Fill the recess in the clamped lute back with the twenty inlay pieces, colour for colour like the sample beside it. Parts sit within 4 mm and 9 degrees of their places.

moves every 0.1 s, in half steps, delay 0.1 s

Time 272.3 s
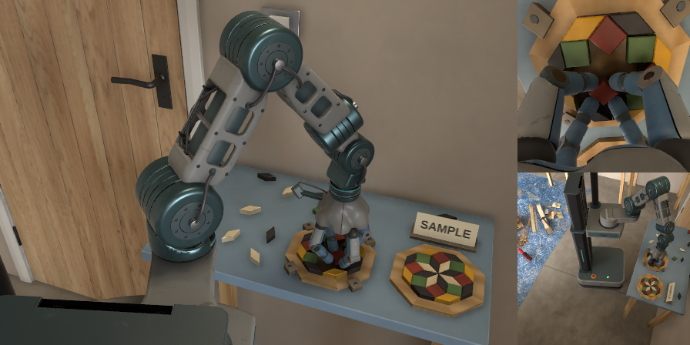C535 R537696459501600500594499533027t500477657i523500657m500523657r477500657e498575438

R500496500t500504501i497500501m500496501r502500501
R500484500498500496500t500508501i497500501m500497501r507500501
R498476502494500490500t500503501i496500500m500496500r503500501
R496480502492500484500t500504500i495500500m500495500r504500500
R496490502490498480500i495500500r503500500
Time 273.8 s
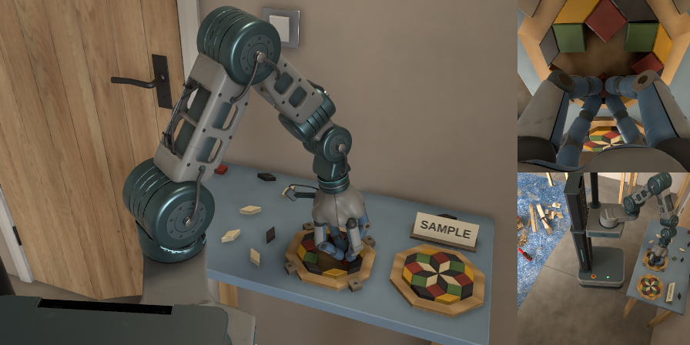C535 R542694460520598492590484540013t500484657i516500657m500516658r483500658e490574442

R516502496
hold
Ri501500501
hold
R502502500
R498490502i501500500
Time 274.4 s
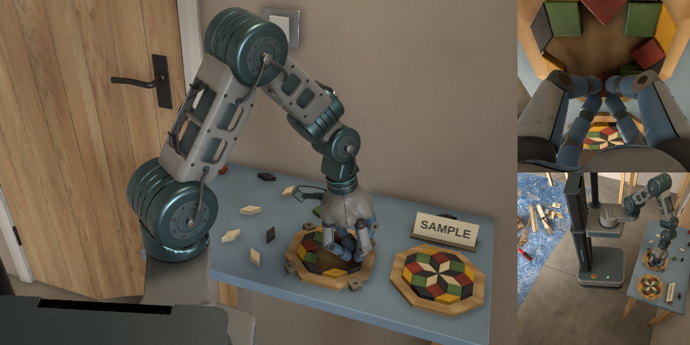C535 R545693459520598492590485541014t500483658i517500658m500516658r483500658e492574441

R494476506t500493501i507500500m500506500r495500500
R488466524502496504500t500489500i511500500m500511500r490500500
R485464544502494508500t500492500i509500500
R483476562502492510500t500496499
R481492570502492510500
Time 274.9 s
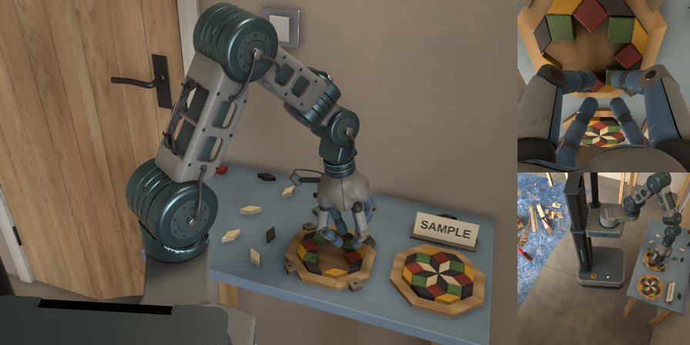C535 R542686466517598494589487544033t500473658i526500658m500526658r475500658e488572441

R479500572502492510500
R479500572502492510500
R479500572502492510500
R479500572504492510500
R481500570504492510500
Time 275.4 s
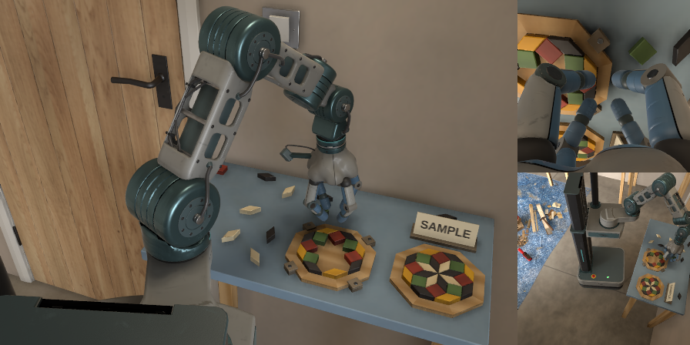C535 R536686485508600496586495550035t500473657i527500658m500527658r473500658e490576448

R481500566504492510500
R487504550504494508500
R492506530504494508500
R498506512
R502502502502498502500
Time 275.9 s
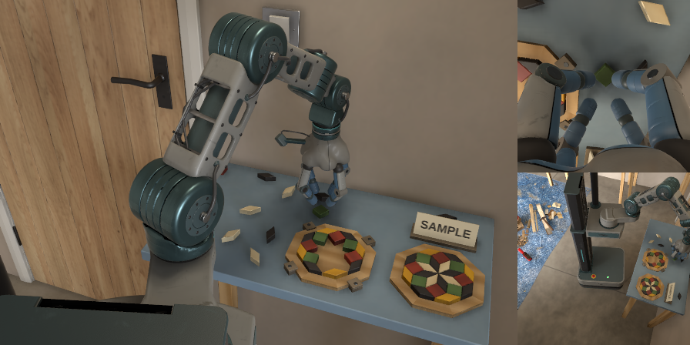C535 R533687499501600499583500555035t500473657i527500658m500527658r473500658e493580454

R500500500
hold
R500506500
R500532500e504516510
R500556500500498500500e510528518
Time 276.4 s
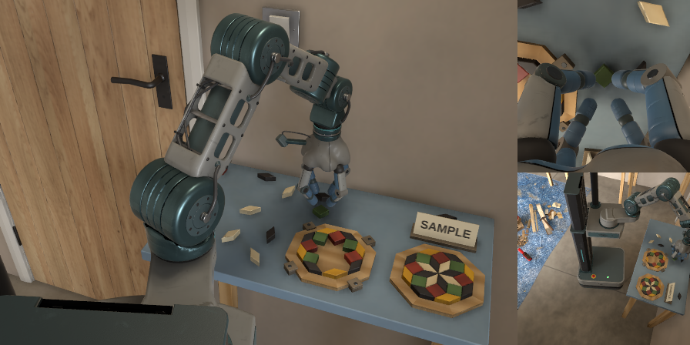C535 R533688499501600500583500556035t500473657i527500658m500527658r473500658e494581454

R500552502
R500532502t500505500i494500499m500494499r506500499
R500514500502500500500
Rt500505500m500495500
Rt500502499i496500499m500497499r504500499
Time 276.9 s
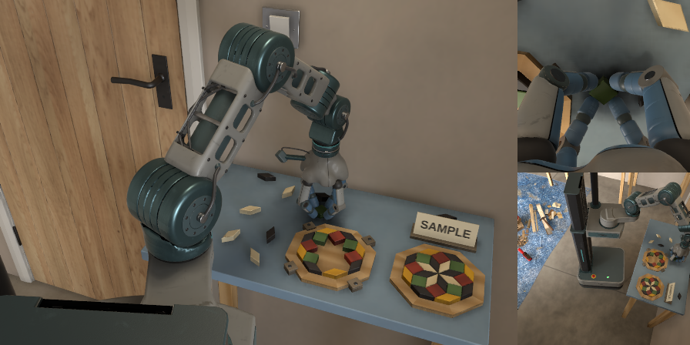C535 R532698499500600500582500557026t500477657i523500657m500523657r478500657e496586458

R500500500t500504498i492500497m500493497r508500497
Rt500507496i488500494m500488494r512500494
Rt500506497m500489495r511500495
R500498500i489500495
R500484500
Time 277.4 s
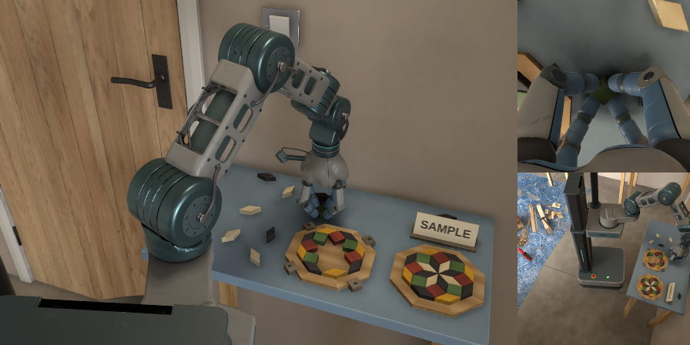C535 R532698499500600500583500556023t500479656i521500657m500521656r480500657e496586458

R500470496
R502456480500494500500
R503452460500486500500
R503462442500482500500
R503476430498482500500
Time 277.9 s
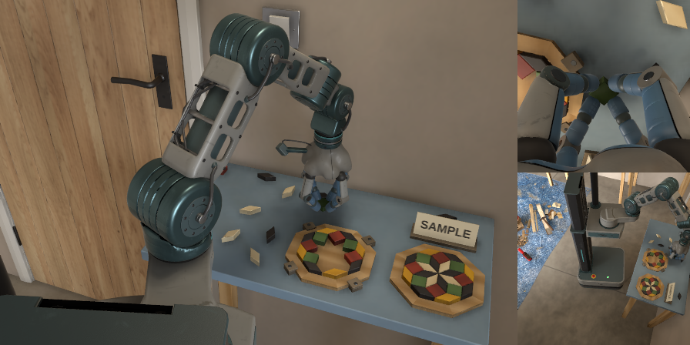C535 R533688493501600501579499562023t500479656i521500657m500521656r480500657e493580453

R503488424498482500500
R505496422498482502500
R505498420498482502500
R505500422500482500500
R503504424500482500500
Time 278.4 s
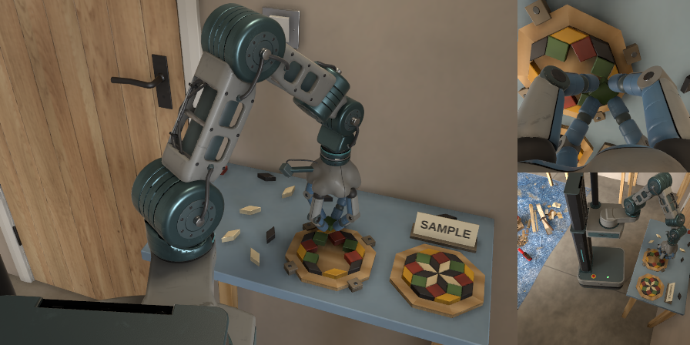C535 R534686473500600501567500574023t500479656i521500657m500521656r480500657e491573441

R503510430498482500500
R501516452498482500500
R502518474498484500500
R500512490498490500500
hold
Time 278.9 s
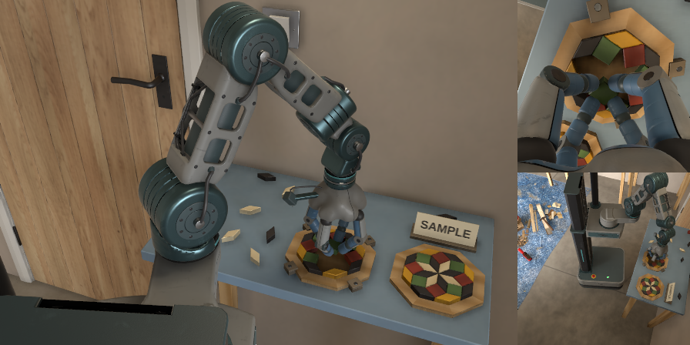C535 R534689459500600500554500584023t500479656i521500657m500521656r480500657e492570435

hold
hold
hold
R500518500500502500500t500503499i492500497m500493497r508500496
R500534500500504500500t500502499i494500497m500495497r506500497
R500534500t500501500i495500498m500496498r505500498
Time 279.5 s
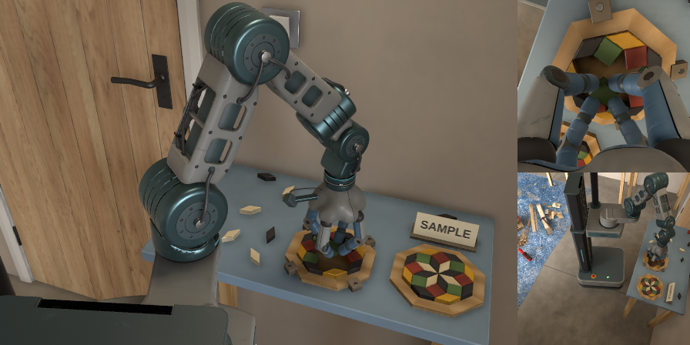C535 R534691459500600500554500584023t500479656i521500657m500521657r480500657e493571436

R500522498t500501500i497500499m500497499r503500499
R498510498t500501500i499500500m500499500r501500500
R500504500t500499500i501500500m500501500r499500500
Rt500498500i502500500m500502500r498500500
hold
